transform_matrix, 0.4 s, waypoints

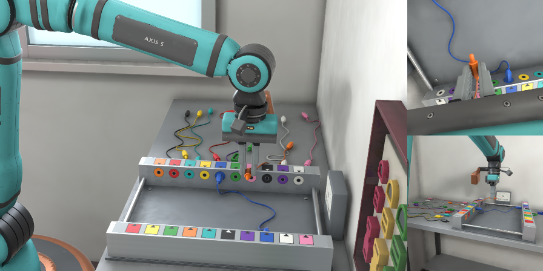R 697 -85 105, 0 1 -100, -100 1 0, 12. Camera 710 -1122 651, -10 91 -41, 99 11 0
matrix: -0.013 -1.000 0.003 0.697 -1.000 0.013 0.005 -0.085 -0.005 -0.003 -1.000 0.105; gripper: 0.012

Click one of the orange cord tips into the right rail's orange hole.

matrix: -0.023 -1.000 -0.002 0.604 -1.000 0.023 0.000 -0.159 0.000 0.002 -1.000 0.082; gripper: 0.000
